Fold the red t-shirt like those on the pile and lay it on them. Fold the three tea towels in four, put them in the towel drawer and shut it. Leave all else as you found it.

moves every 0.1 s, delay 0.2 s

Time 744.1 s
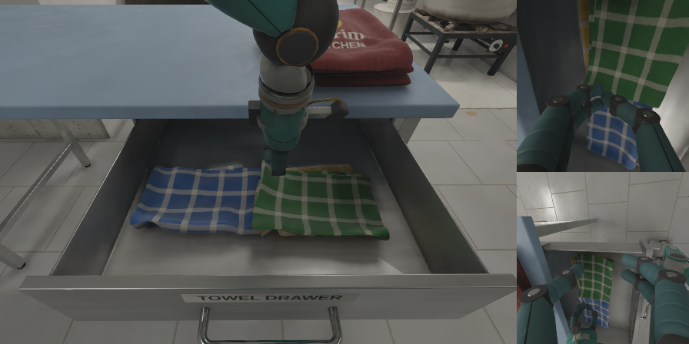C546 R578534296496598521501521402050t500466646i512533647m488533647e636456238 L510569325500595530501530405000t500506645i512494646m488495647e459464284 E500546

L503519510t500488494i500509496m500510495
L502518510t500495498i500503499m500505498
L500514508t500502500i500498500m500499500
L498509505t500501500i500499500
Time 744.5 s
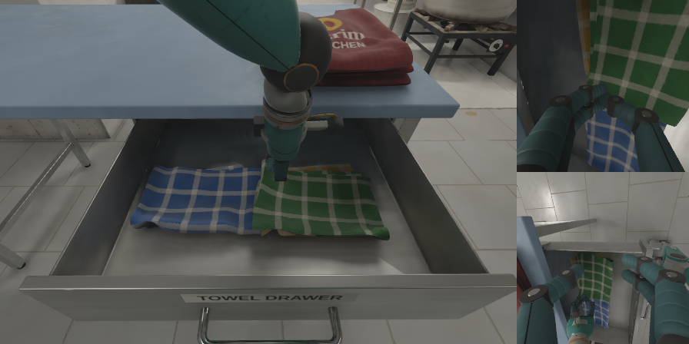C546 R578534296496598521501521402050t500466646i512533647m488533647e636456238 L511578330500595530502530405000t500503644i512497645m488498646e462474282 E500546

L496506504
L496506503t500496498i500503499m500504498
L496506504t500487493i500510496m500512495
L496507504t500479487i500517491m500518490
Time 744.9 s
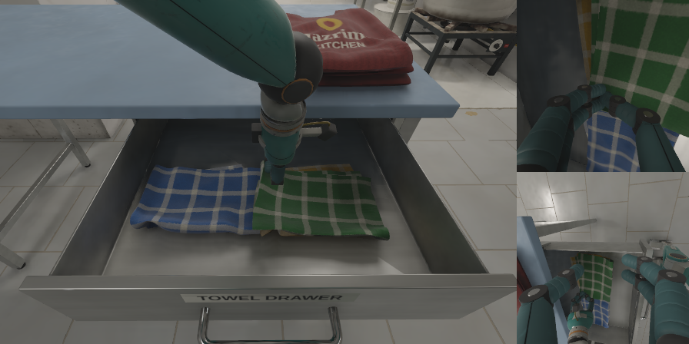C546 R578534296496598521501521402050t500466646i512533647m488533647e636456238 L510582332500595530502530405000t500505644i512496646m488496646e463480280 E500546

L496507503t500479487m500518490
L496506503t500480488m500517491
L496506504t500482489m500516491
L496506503t500482489
